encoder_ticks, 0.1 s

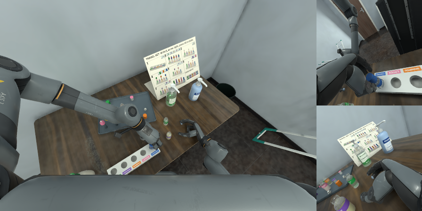R joints -24 25 -24 88 -35 23 117, 409 -139 39, 24 89 -40, 97 -26 0, 54, tips 17 11 123, 27 82 125, 6 83 124, -13 40 66. L joints 77 52 -124 109 -36 21 72, 303 35 93, -1 -5 -100, 50 86 -5, 35, tips 17 -21 123, 26 -73 124, 6 -72 124, -13 -41 62. Torso joints 735. Base. Head 0 57. Camera 120 0 727, 55 0 -84, 0 -100 0
1771,2337,1771,3045,1651,2308,3383,54,17,11,123,27,82,125,6,83,124,-13,40,66,2929,2634,634,3284,1641,2291,2868,35,17,-21,123,26,-73,124,6,-72,124,-13,-41,62,735,0,0,2048,2047,2696

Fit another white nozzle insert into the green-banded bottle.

1771,2337,1771,3044,1651,2308,3382,54,17,12,123,27,82,125,6,83,125,-13,40,66,2939,2640,632,3294,1641,2292,2873,28,17,-25,123,26,-69,124,6,-68,124,-13,-40,66,735,0,0,2048,2046,2696
